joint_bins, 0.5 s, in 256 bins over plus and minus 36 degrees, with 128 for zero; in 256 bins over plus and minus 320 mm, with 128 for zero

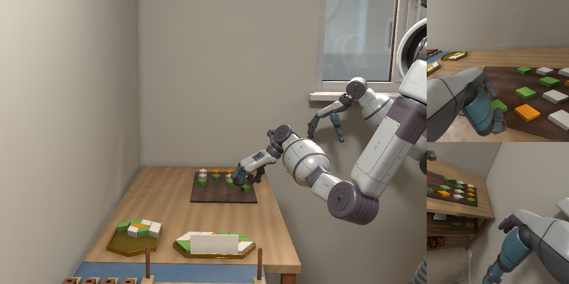R joints 15 26 6 133 25 -98 13, 528 -315 1004, 0 -1 -100, 100 0 0, 119, tips 21 -14 152, 30 130 154, 6 130 155. L joints 30 13 -34 102 -17 -95 101, 690 101 853, 34 -18 -92, -45 -89 1, 19, tips 24 -31 133, 25 -85 136, 9 -54 93. Torso joints 553. Base. Camera -196 1636 1384, 55 -81 -20, -83 -56 1

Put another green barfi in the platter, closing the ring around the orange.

128 128 128 128 128 128 128 255 128 128 128 128 128 128 128 128 128 127 128 128 125 127 131 129 28 128 127 128 128 130 128 128 128 128 128 128 128 128
